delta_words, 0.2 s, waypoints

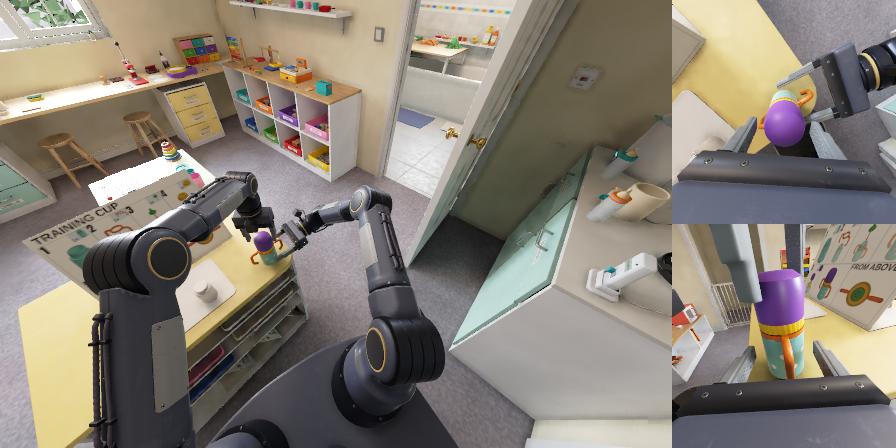R -232 684 477, -79 20 -57, -59 0 81, 82. L -250 596 465, 0 100 0, 100 0 5, 76. Base. Camera 731, 0 75 66, 100 0 0

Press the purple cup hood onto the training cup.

R right 36 up 3 away 26 L up 39 near 1 tipaway 0 B500500500
